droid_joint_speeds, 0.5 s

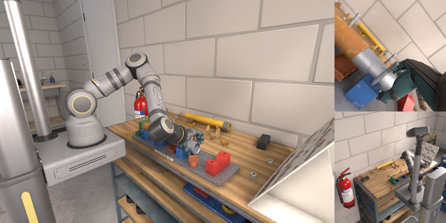R joints 11 59 -61 121 -56 -91 44, 366 -298 73, 41 0 -91, 91 0 41, 56, tips 13 5 105, 17 73 105, 3 73 105. Torso joints 575. Base. Camera -130 -712 411, 63 72 -28, 75 -66 -4

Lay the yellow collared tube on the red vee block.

[-0.09, -0.14, -0.28, 0.05, -0.17, 0.10, 0.07, 0.42, 0.000, 0.010, 0.000, 0.001, -0.008, 0.000, 0.000, -0.006, 0.000, 0.000, 0.000, 0.000, 0.000]
